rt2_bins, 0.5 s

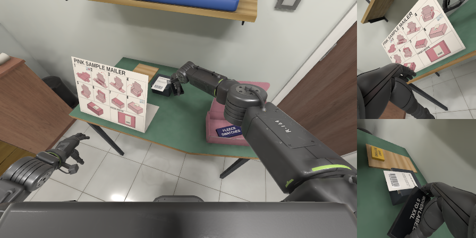R 702 18 894, 3 8 -100, 96 29 5, 81, tips 13 -22 97, 18 101 98, 4 100 99, -10 100 96, -23 91 84. L 330 382 905, 17 2 -99, -98 -8 -17, 81, tips 13 11 103, 18 -89 104, 3 -90 105, -10 -90 102, -23 -86 87. Base. Head 0 56. Camera 124 2 1437, 55 0 -83, 0 -100 0

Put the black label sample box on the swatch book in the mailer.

0 128 128 129 128 128 128 0 128 128 128 128 128 128 128 128 128 128 128 128 128 128 128 127 128 128 128 128 128 0 128 128 128 128 128 128 128 128 128 128 128 128 128 128 128 128 128 128 128 128
